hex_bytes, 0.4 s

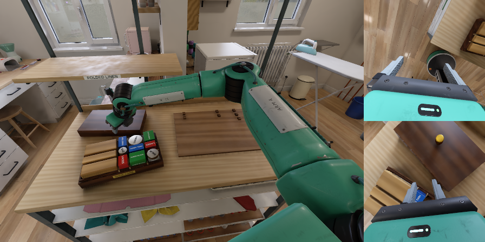R -271 441 494, -40 88 26, 51 -2 86, 41. L -579 273 168, 0 100 0, 92 0 38, 110. Base. Head -23 39. Camera 540, 0 63 77, 100 0 0

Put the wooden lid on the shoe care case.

94F88C8FA6659C7AA5A00800800800800800800000800800800800800
